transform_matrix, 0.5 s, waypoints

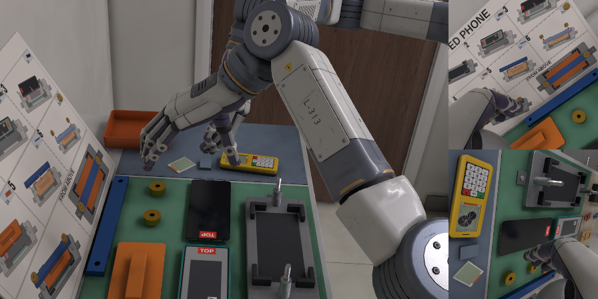R 637 -107 964, 75 1 -66, -42 78 -46, 96, tips 15 -12 123, 21 106 124, 4 106 125, -13 107 122, -28 104 102. L 638 112 1035, 0 0 -100, -100 0 0, 96, tips 15 12 123, 21 -106 124, 4 -106 125, -13 -107 122, -28 -104 102. Camera 606 786 1497, -1 -83 -55, -100 -2 5
right matrix: -0.506 -0.420 0.753 0.637 -0.626 0.780 0.014 -0.107 -0.594 -0.464 -0.658 0.964; gripper: 0.096; thumb: 0.015 -0.012 0.123; index: 0.021 0.106 0.124; middle: 0.004 0.106 0.125; ring: -0.013 0.107 0.122; little: -0.028 0.104 0.102
left matrix: 0.001 -1.000 -0.002 0.638 -1.000 -0.001 0.000 0.112 0.000 0.002 -1.000 1.035; gripper: 0.096; thumb: 0.015 0.012 0.123; index: 0.021 -0.106 0.124; middle: 0.004 -0.106 0.125; ring: -0.013 -0.107 0.122; little: -0.028 -0.104 0.102

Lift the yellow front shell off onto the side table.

right matrix: -0.913 -0.195 0.359 0.601 -0.231 0.971 -0.060 -0.119 -0.337 -0.137 -0.932 0.972
left matrix: 0.000 -1.000 -0.002 0.638 -1.000 0.000 0.000 0.112 0.000 0.002 -1.000 1.036
